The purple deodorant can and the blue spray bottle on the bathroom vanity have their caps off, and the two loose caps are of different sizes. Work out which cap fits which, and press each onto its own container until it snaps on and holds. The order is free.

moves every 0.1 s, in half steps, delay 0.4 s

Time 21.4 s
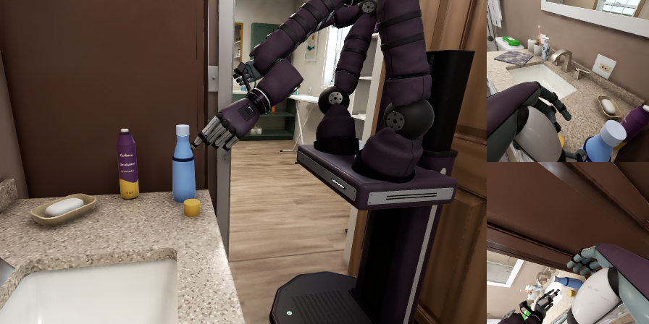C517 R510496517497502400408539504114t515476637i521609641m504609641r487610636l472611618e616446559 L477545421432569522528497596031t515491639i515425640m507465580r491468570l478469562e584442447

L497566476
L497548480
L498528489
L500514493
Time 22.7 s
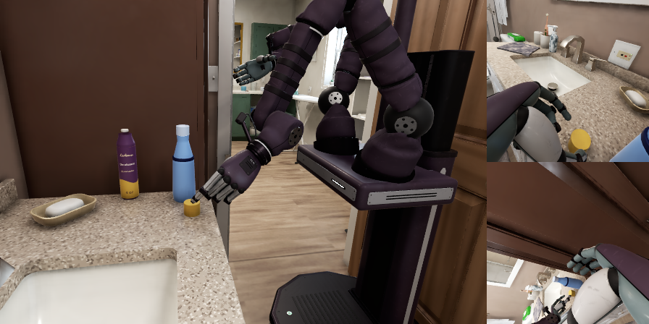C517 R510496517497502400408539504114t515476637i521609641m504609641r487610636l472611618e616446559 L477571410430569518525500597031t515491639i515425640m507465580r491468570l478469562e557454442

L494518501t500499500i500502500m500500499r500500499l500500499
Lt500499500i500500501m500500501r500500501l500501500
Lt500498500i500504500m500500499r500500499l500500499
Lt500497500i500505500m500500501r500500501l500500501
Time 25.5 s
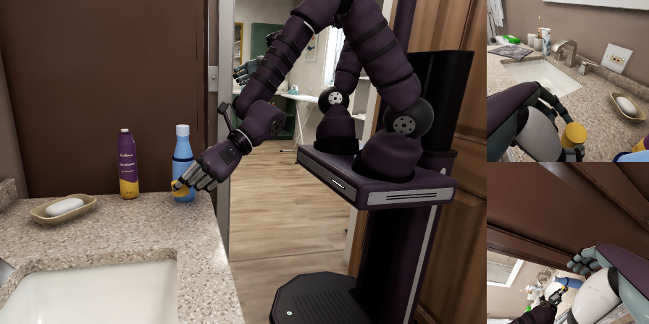C517 R510496517497502400408539504114t515476637i521609641m504609641r487610636l472611618e616446559 L463561409431570519526500597020t515484639i515436640m507463568r491464559l477466554e560453449

L419408573499510502500e479584644
L424424583499508502500
L427444583
L431466573500504500500
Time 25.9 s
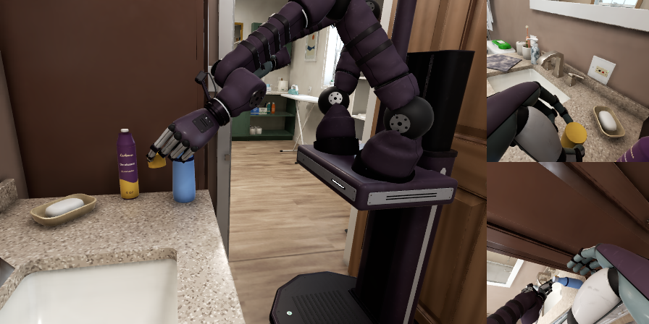C517 R510496517497502400408539504114t515476637i521609641m504609641r487610636l472611618e616446559 L451546410432570522530500595020t515484639i515436640m507463568r491464559l477466554e559456463

L440484558
L451498539
L468504521
L483504510
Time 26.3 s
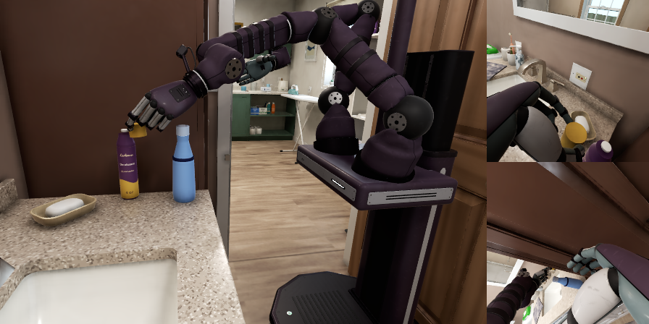C517 R510496517497502400408539504114t515476637i521609641m504609641r487610636l472611618e616446559 L438533423433570525535500594020t515484639i515436640m507463568r491464559l477466554e555470485

hold
hold
hold
hold
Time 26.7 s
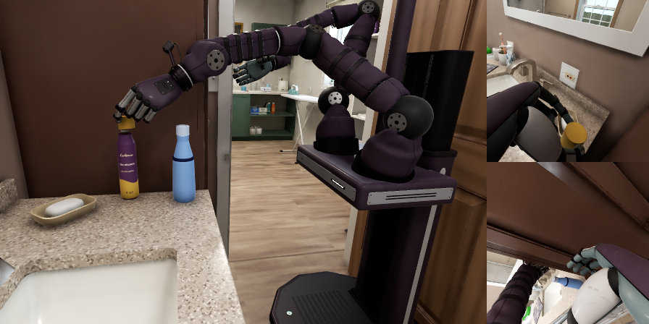C517 R510496517497502400408539504114t515476637i521609641m504609641r487610636l472611618e616446559 L428531431433570525536500593020t515484639i515435640m507463568r491464559l477466554e551480490

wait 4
L505506496503500510500t501488498i501512496m500501501
L507514497504500518500t501482497i502519494
L510518497506500519500t501480496i502520493m500500499l500499499
L508516499504500515500t501479496i502520493r499499499
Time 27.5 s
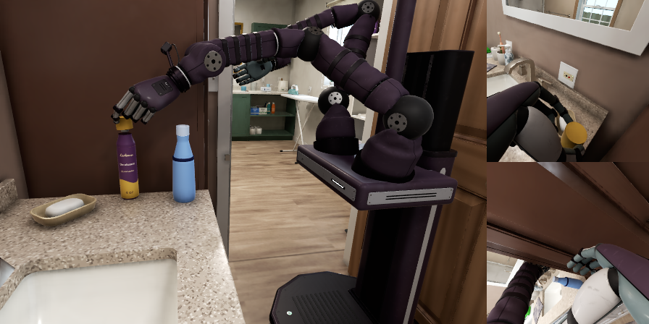C517 R510496517497502400408539504114t515476637i521609641m504609641r487610636l472611618e616446559 L428532432433570526536500593021t515485639i515435640m507463568r491464559l477466554e550480490

L506514499m500499498l500499499
L504516498
L503516500r500500499l500500499
L503518500
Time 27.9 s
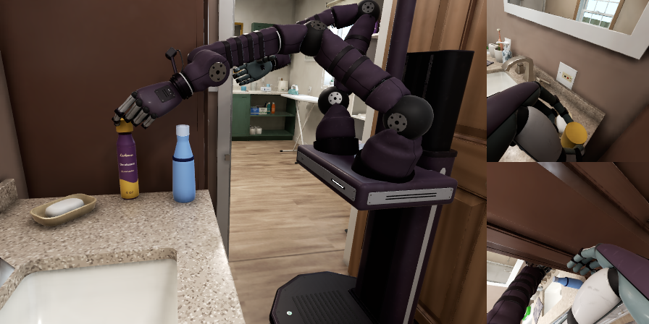C517 R510496517497502400408539504114t515476637i521609641m504609641r487610636l472611618e616446559 L428534432427563527536501593020t515484639i515436640m507463567r491464559l477465553e552475486

L503518500
L504518498
L504518498
hold
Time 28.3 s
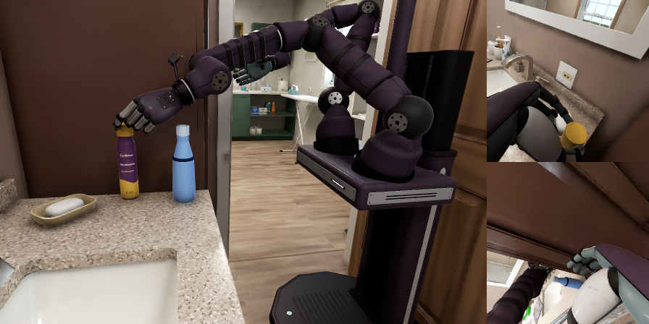C517 R510496517497502400408539504114t515476637i521609641m504609641r487610636l472611618e616446559 L428536432426562527536501593020t515484639i515436640m507463566r490464558l477465552e552474485

L501506498
L503496500
L503490500
L501486498
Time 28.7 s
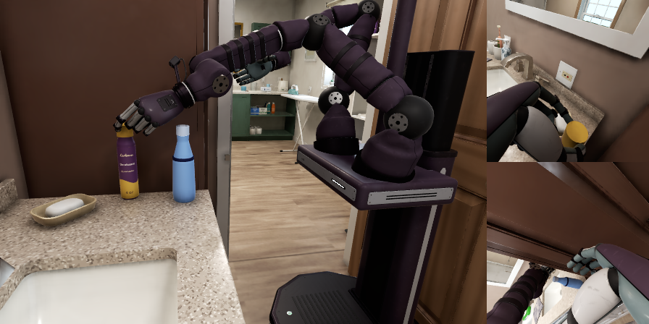C517 R510496518497502400408539504114t515476637i521609641m504609641r487610636l472611618e616446559 L428537432426561527536502593020t518484639i516436640m507463566r490464558l477465552e552473483

hold
L501488498
hold
hold
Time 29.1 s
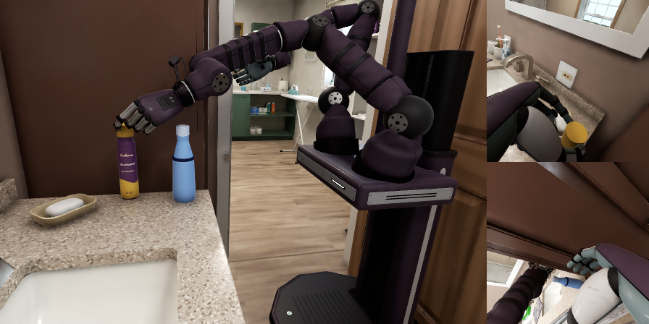C517 R510496517497502400408539504114t515476637i521609641m504609641r487610636l472611618e616446559 L428536432426562527536501593020t516484639i515436640m507463566r490464558l477465552e552474485

hold
L504498498
hold
hold
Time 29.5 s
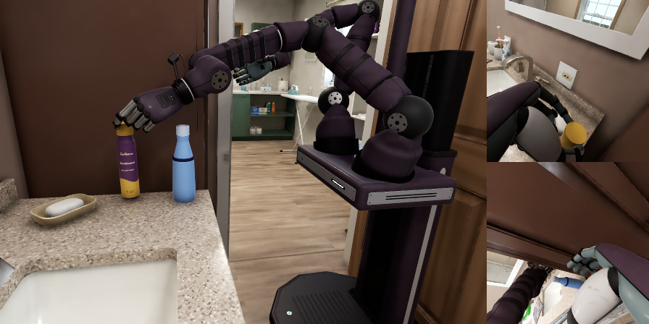C517 R510496517497502400408539504114t515476637i521609641m504609641r487610636l472611618e616446559 L428535432426562527536501593020t515484639i515436640m507463566r490464558l477465552e552474485

hold
hold
hold
L503502500502500501500
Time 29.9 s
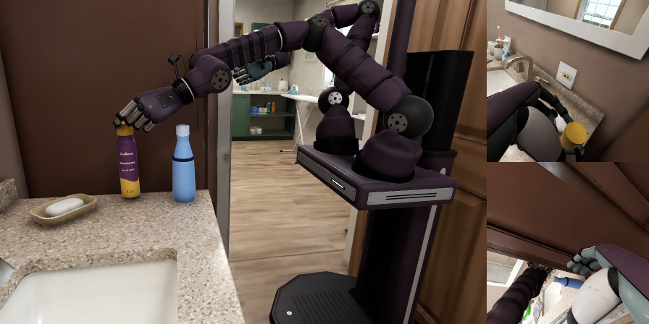C517 R510496517497502400408539504114t515476637i521609641m504609641r487610636l472611618e616446559 L428535432426562527536501593020t515484639i515436640m507463566r490464558l477465552e552474485

L503506500t501485497i501515495
Lt500495500i500505499
L502504497502500501500t500501500i500499500
L502500497t500503500i501497500
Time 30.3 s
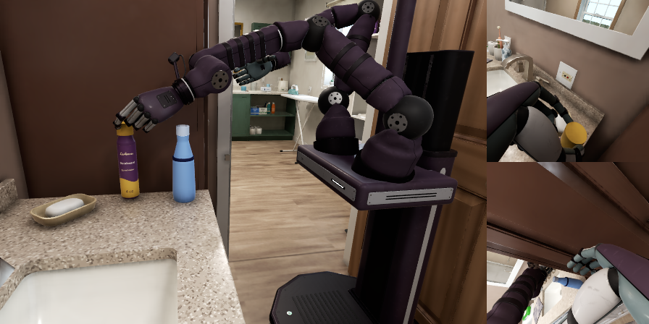C517 R510496517497502400408539504114t515476637i521609641m504609641r487610636l472611618e616446559 L428535432426562528536501593020t515484639i515436640m507463566r490464558l477465552e552473485

Lt500504500i500495500
Lt500507500i500491500m500502506r500502505l501502505
Lt500505500i500493500m500503509r500502506l501503507
Lt500501500m500502509r500502506l501503507
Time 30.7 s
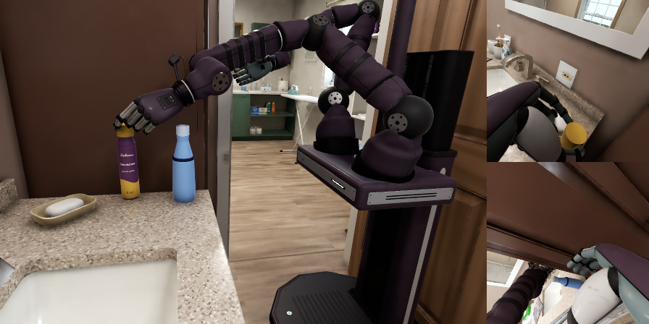C517 R510496517497502400408539504114t515476637i521609641m504609641r487610636l472611618e616446559 L428536432426561528536501593023t515486640i515434640m507463566r490464558l477465552e552473484

L504496498t500501500i500497500m500500507r501501506l500501505
L512488496r501502506l500500504
L523476492t501505500i500495500m500500503
L536460487t500504500l500500501
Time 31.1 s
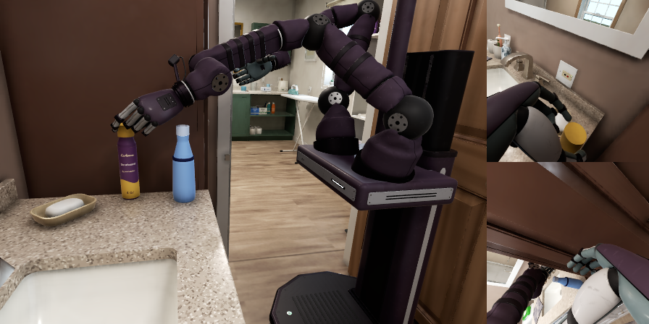C517 R510496517497502400408539504114t515476637i521609641m504609641r487610636l472611618e616446559 L428536432426561528536500593032t515492640i515426640m507465573r491466563l478467558e552473483

L548446480t500506500i500494500r500500501
L561432477
L570426474t500505500i500495500
L571428472t500505500i500495500
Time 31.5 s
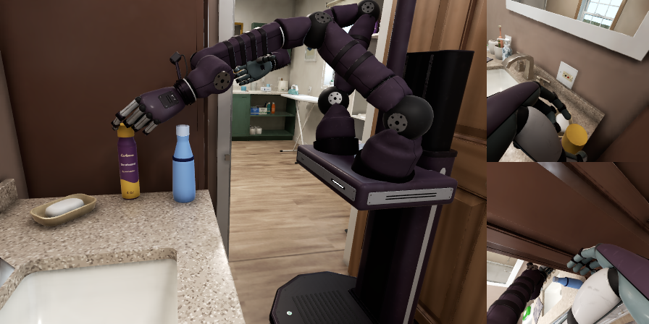C517 R510496517497502400408539504114t515476637i521609641m504609641r487610636l472611618e616446559 L430534431426561528536501593036t515494640i515422640m507465579r492468569l478468562e553471483

L565436475t500505500i500495500
L552450478t500505500i500495500
L540462485
L524476490
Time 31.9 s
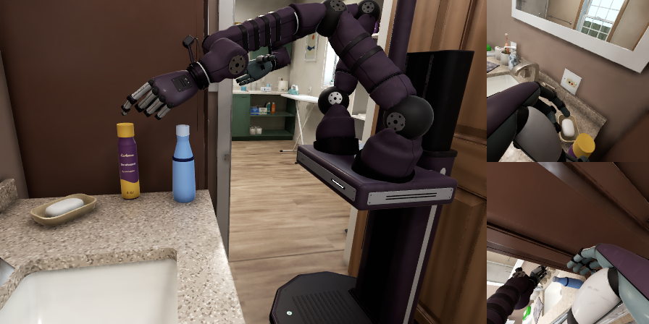C517 R510496517497502400408539503114t515476637i521609641m504609641r487610636l472611618e616446559 L439524427426561528536501593045t515500640i515416640m507465579r491468570l478468562e561463482

hold
hold
hold
hold
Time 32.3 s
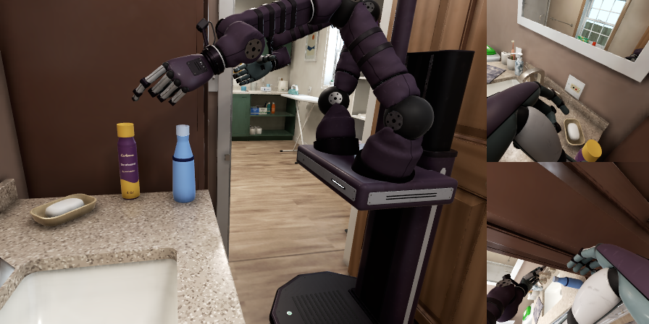C517 R510496517497502400408539503114t515476637i521609641m504609641r487610636l472611618e616446559 L447516424426561528536501593053t515506640i515410640m507465579r491468570l478468562e570457480

hold
hold
hold
hold
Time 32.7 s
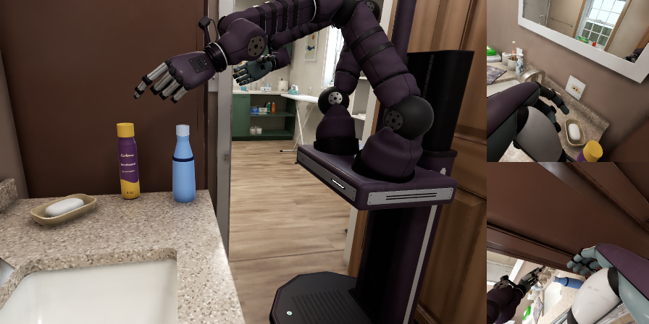C517 R510496517497502400408539504114t515476637i521609641m504609641r487610636l472611618e616446559 L448515424426561528536500593053t515506640i515410640m507465579r491468570l478468562e571456480

hold
hold
hold
hold
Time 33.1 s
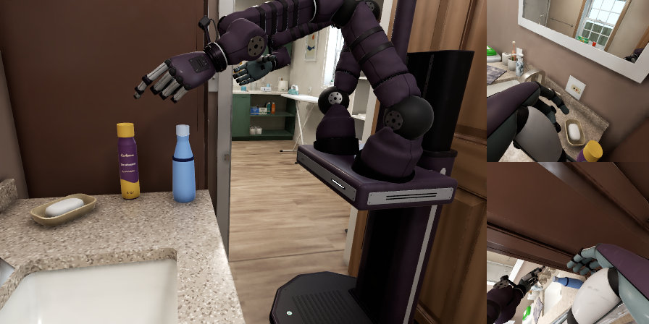C517 R510496517497502400408539504114t515476637i521609641m504609641r487610636l472611618e616446559 L448515424426561528536500593053t515506640i515410640m507465579r491468570l478468562e571456480

hold
hold
hold
hold
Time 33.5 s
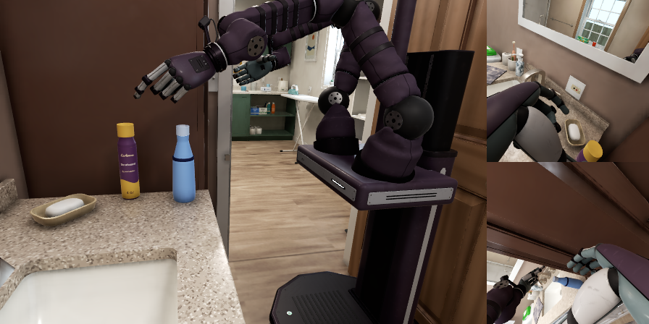C517 R510496517497502400408539504114t515476637i521609641m504609641r487610636l472611618e616446559 L448515424426561528536500593053t515506640i515410640m507465579r491468570l478468562e571456480

done
